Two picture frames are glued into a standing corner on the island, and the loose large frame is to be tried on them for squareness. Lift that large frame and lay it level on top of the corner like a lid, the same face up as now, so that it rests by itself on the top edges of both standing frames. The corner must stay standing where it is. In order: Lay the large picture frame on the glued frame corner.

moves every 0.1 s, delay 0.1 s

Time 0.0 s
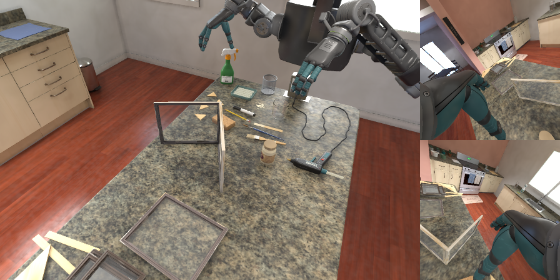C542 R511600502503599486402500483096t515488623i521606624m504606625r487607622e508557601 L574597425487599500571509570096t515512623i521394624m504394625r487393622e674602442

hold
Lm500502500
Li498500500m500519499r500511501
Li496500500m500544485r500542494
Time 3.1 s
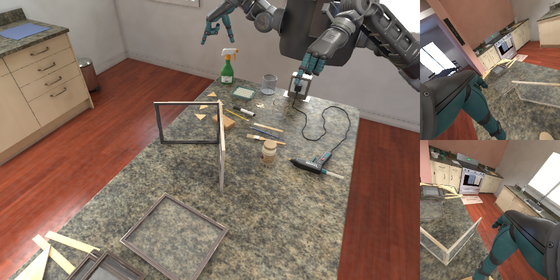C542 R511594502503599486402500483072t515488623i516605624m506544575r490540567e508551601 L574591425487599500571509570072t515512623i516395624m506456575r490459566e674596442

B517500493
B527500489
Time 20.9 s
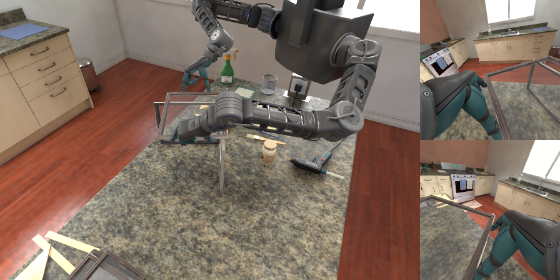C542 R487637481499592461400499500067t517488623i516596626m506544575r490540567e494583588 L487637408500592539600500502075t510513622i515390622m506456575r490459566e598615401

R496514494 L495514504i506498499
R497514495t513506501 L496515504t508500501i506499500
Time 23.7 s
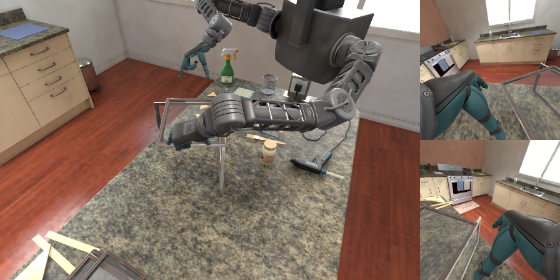C542 R486627496498592460400499502072t515488623i515606624m506544575r490540567e498583604 L485628393500592540600500500073t515513623i515395624m506456575r490459566e590606404

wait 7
R500500501
Re501497501
hold
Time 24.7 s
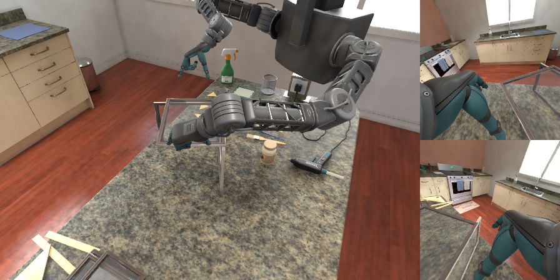C542 R486627496498592460400499502072t515488623i515606624m506544575r490540567e498583604 L485628393500592540600500500073t515513623i515395624m506456575r490459566e590606404

done
